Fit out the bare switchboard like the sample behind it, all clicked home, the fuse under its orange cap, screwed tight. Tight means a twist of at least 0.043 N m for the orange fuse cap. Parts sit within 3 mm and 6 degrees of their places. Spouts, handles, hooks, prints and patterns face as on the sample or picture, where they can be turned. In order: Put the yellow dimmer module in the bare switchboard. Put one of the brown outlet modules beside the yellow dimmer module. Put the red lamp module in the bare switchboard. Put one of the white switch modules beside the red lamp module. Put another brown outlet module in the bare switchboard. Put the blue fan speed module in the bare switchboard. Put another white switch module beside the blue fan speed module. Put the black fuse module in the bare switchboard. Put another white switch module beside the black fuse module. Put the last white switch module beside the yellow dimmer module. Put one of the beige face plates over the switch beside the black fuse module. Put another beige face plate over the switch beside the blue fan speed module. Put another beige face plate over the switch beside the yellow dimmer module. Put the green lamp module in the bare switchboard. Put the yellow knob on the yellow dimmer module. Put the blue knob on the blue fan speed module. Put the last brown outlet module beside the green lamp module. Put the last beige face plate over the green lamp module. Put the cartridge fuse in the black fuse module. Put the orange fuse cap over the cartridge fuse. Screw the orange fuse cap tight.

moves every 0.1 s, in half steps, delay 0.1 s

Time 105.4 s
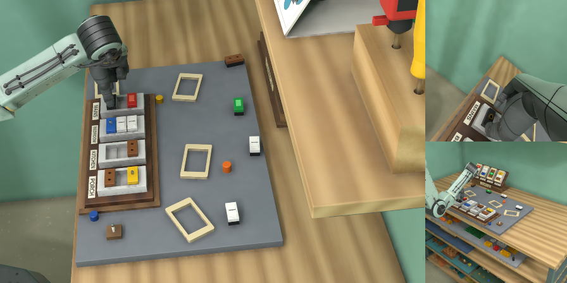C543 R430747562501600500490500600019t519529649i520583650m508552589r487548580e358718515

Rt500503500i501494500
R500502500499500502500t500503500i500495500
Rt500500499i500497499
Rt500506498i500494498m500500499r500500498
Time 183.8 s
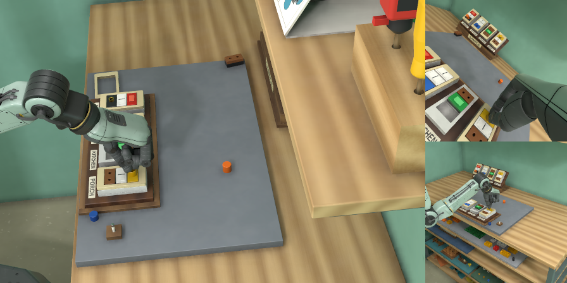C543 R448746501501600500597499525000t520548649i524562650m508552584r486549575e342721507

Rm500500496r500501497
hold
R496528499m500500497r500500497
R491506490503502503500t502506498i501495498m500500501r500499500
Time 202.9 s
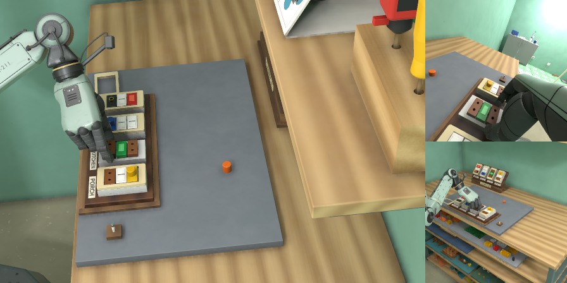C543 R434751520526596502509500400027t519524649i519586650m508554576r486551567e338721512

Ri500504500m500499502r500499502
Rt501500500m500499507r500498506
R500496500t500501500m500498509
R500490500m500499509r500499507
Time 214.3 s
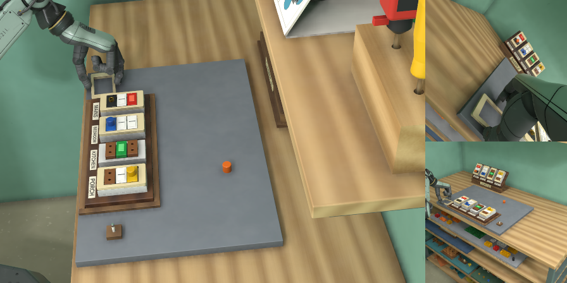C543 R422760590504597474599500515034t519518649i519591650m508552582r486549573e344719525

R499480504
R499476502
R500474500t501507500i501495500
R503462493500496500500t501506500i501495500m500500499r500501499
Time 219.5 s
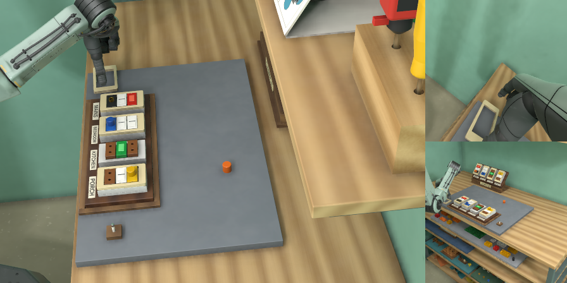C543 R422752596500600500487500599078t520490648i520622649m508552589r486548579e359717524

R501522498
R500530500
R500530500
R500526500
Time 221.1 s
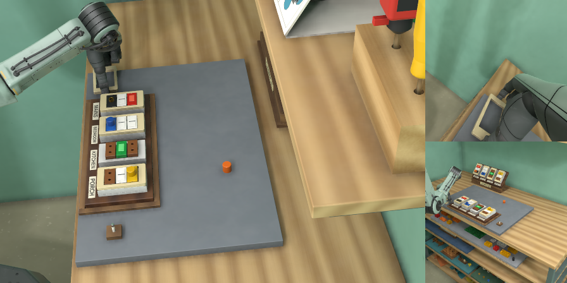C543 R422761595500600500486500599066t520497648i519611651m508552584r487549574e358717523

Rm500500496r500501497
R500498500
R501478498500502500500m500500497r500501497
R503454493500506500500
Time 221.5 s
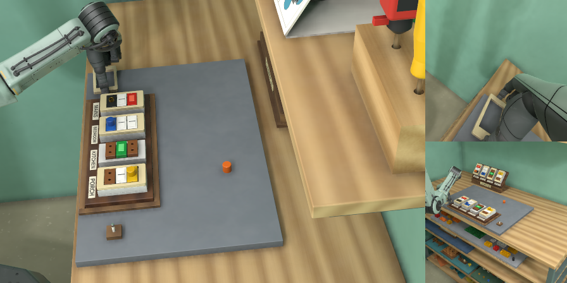C543 R422761595500600500486500599065t520498649i519612651m508552579r486550571e358717523

R507428475502518501500i501490501m500501498r500501498
R513420454502530501500
R516442434500540500500m500501499r500501499
R521472422499548502500
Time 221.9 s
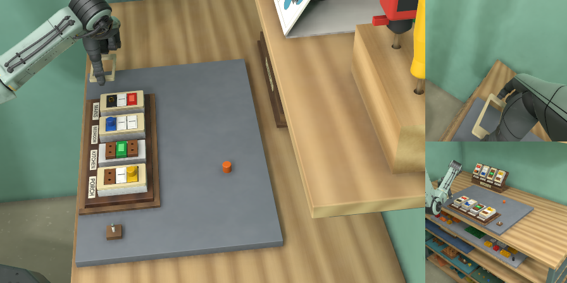C543 R423747590500600501499499600065t520498649i520612650m508553576r486551568e356718521

R523492417499552502500
R523498417498554499500
R521500416498554499500
R521502414498552499500
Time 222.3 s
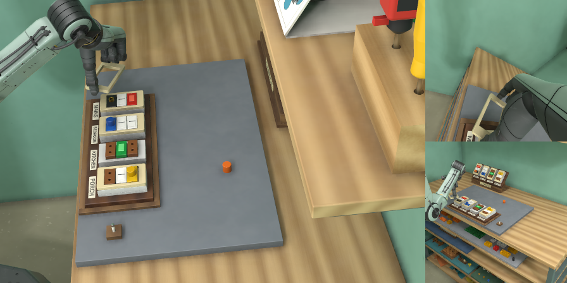C543 R428743572500600501537499593066t520498649i520612650m508554576r486551568e347720514

R523502415498552499500
R523502415497554501500
R521502414497554501500
R521500416498554499500
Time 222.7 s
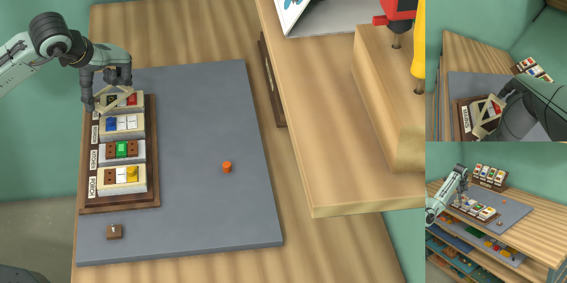C543 R432743553499600501571500571066t520498649i520612650m508554576r486551568e338721510

R523500417498554499500
R523502415498552499500
R523506415498552499500
R522512419496550499500
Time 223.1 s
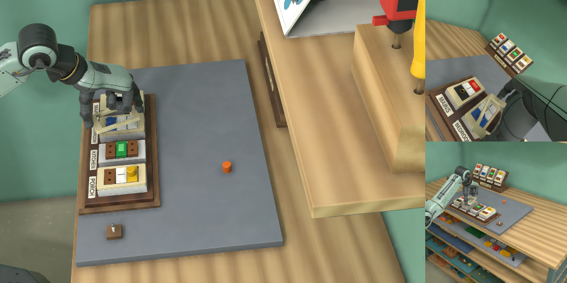C543 R437743535500600501593500537066t520498649i520612650m508554576r486551568e333721509

R515522442496538499500
R508530467498522499500
R503522486
R501510496498502499500
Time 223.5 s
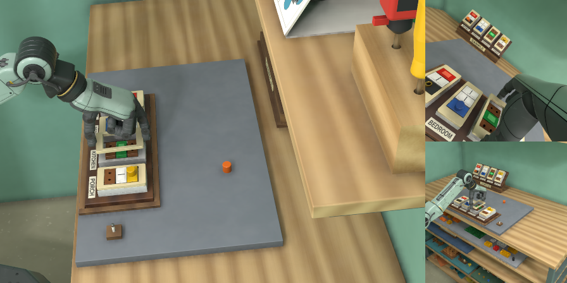C543 R440747522500600501600500510066t520498649i520612650m508554576r486551568e330721509

hold
R500500500
hold
R500500500497502501500
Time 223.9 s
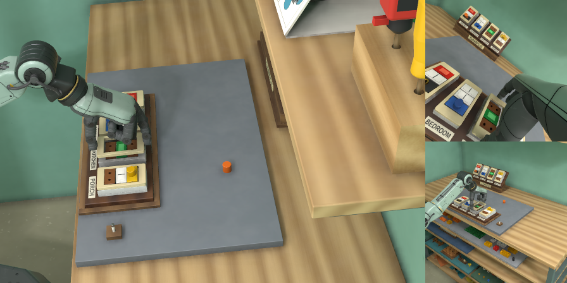C543 R440749521500600500600500509066t520498649i520612650m508554576r486551568e330721509

R502504501495502502500
R502508501
R500510500
R500510500
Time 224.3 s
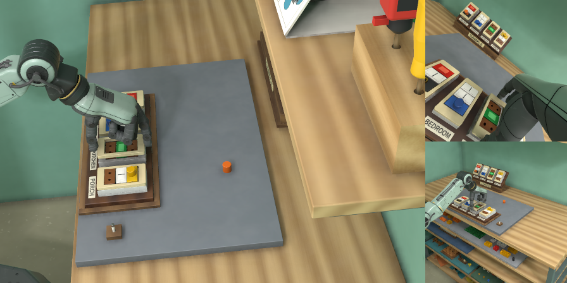C543 R440750521499600498600501508066t520498649i520612650m508554576r486551568e331721509

R500510500
R500508500
hold
R500502500
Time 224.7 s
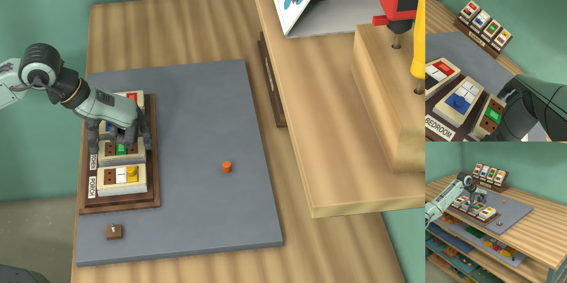C543 R440752521499600498600501508066t520498649i520612650m508554576r486551568e330721509

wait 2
Rt501509501i500492501
Rt500503500i500497500
Rt500499500i500501500
hold
Rt500499500i500501500
Rt500499500
Rt500497500i500503500
Rt500496500
Rm500499503r500499502
Rt500499500i500501500m500499507r500499506
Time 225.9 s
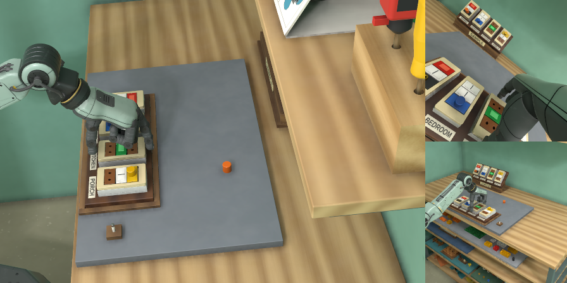C543 R440752521499600498600501508073t519494648i519617650m508554576r486551568e330721509

R500498500i500501500m500498509r500497508
R500490500i500501500m500499508r500498508
R500482500t500503500i500498500m500500507r500499507
R500482500t500506500i500494500
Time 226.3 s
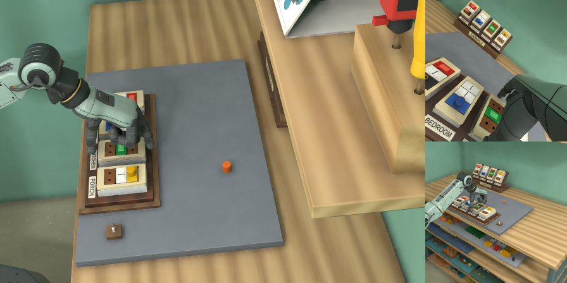C543 R440751521499600498600501508073t519493648i519619650m508552585r487548575e330721509

R500486500t500509500i500491500
R500492500t500510500i500490500
R503498499503500499500t500511500i500490500
Rt500511500i500490500
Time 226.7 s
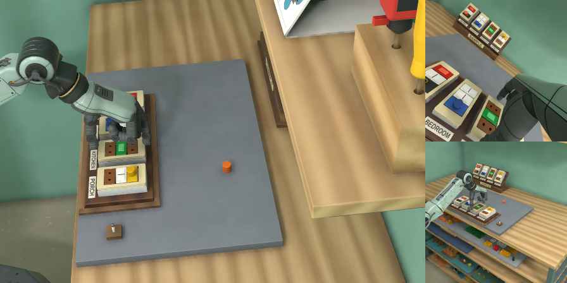C543 R440748521499600498600501508060t520502649i519609650m508552589r486549580e331721509

Rt500512500i500489500
Rt500502500i500499500
Rt500506500i500495500m500500498r500500498
R499502502t499500500i500498500m500500501r500499500
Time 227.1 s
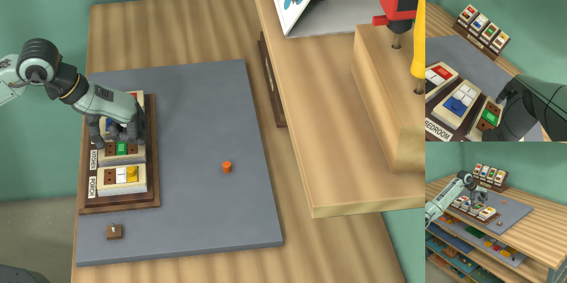C543 R441748521500600499600500508042t520514649i519598650m508552589r486549580e331721509

Rt500504500i500496500
R500502500502500501500t500503500i500497500m500500501r500500501
Rt500501500i500499500
Rt500501500i500498500
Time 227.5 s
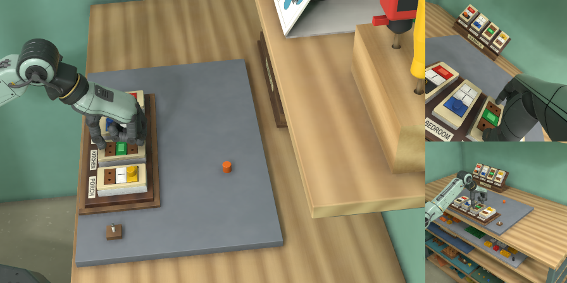C543 R441748521500600500600501508038t519516649i519595650m508552590r487548580e331721509

Ri500500499
hold
R498502499i500501500
R498504499
R500508500
R500514500
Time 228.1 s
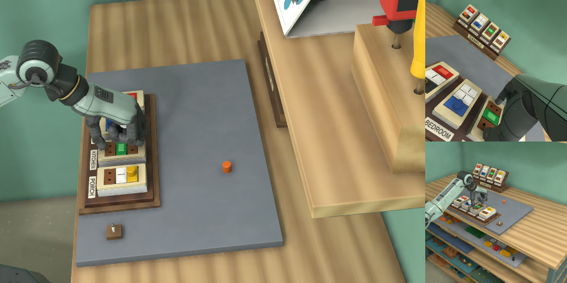C543 R440749521499600500600501508037t519517649i519595650m508552589r486548580e330721509

R500520500500500500500
R498528499t500501500
R498536499t500502500
R498540499
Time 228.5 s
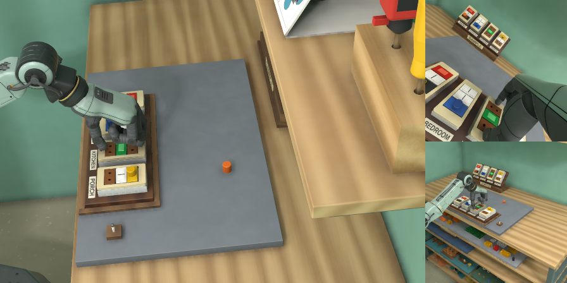C543 R441749521501600500600499508038t519516648i519593650m508552589r486548580e330721509

R498542499t501503500i500502500
Rt501504501
Rt501505501i500503501
R498542499i500503501
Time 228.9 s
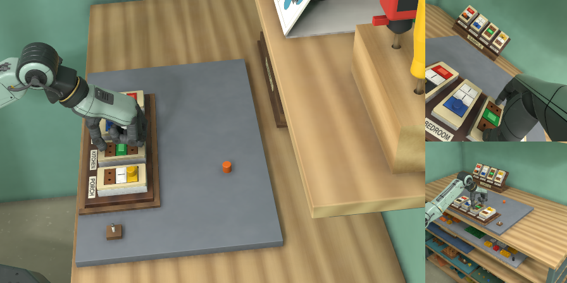C543 R441749521501600501600499508038t519515648i519593649m508552589r486548580e331721509

Rt501505501i500504501
R496538499t500504500i500500501
R497514497t500506500i500496501
R499486487496496500500t500508500i500492500
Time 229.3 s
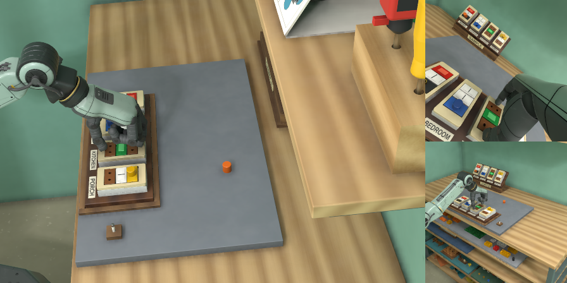C543 R441749521500600501600500508037t519517649i519594650m508552589r486548580e331721509

R500468455488488498500t500510500i500488500
R498458420482480496500t500511500i501488500
R497472401478476496500t500511500i501489500
R499490395476474495500t500510500i501494500
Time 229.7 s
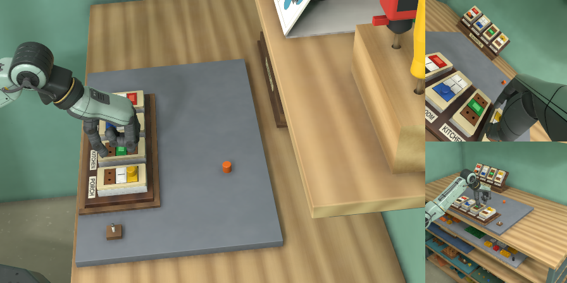C543 R440743508502600491598499519019t519528649i520581650m508552589r486548580e332721509

R499502395475472493500t500504500i500496500
R499506395475472493500t500504500
R497514401478474492500t500502499i500495499
R497524411480476490500t500502500i500499500
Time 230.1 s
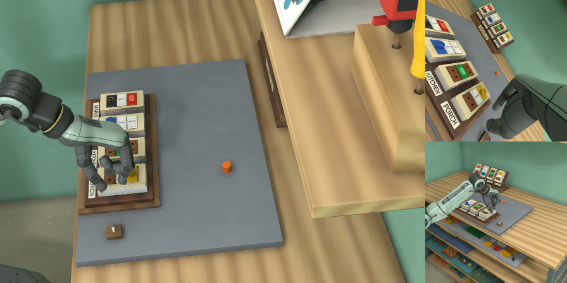C543 R440743484511596475592500540010t519535649i521576650m508552589r486548580e333721509

R496538437485484494500
R499542463491492497500i500502500
R499528485494496498500
hold
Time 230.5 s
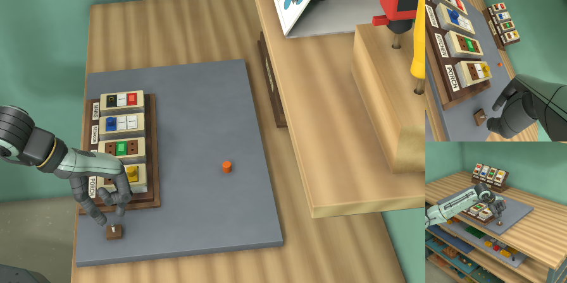C543 R440751472518593468587500549008t520537649i521575650m508552589r486548580e333721509

hold
hold
R502506501
R502514501
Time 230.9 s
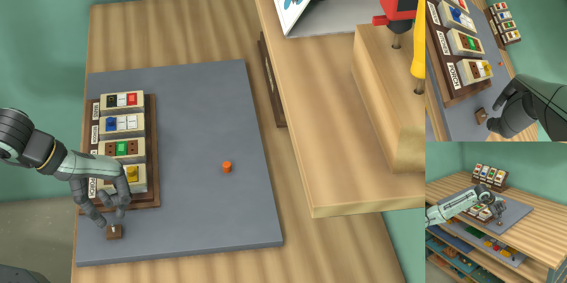C543 R440751471519593467587500550008t519537649i521575650m508552589r486548580e332721510

R502518501
R500520500
R500518500
R500514500t500503499i500499500
